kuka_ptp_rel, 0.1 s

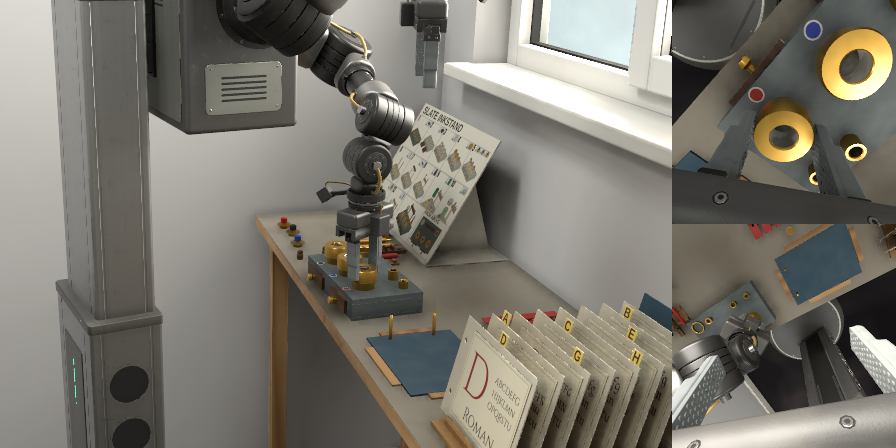R joints 143 15 -125 132 -43 27 -132, 380 -136 457, 0 0 -100, -45 -89 0, 110. L joints 69 -2 -111 95 -72 -23 118, 361 5 76, 0 0 -100, 94 35 1, 48. Torso joints 896. Base. Camera -502 -1456 701, 46 84 -30, 88 -47 3

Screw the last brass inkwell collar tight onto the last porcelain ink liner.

L: PTP_REL {A1 0.91, A2 -0.37, A3 -1.40, A4 0.25, A5 1.42, A6 0.69, A7 -11.17}
L: GRIP(42.1)
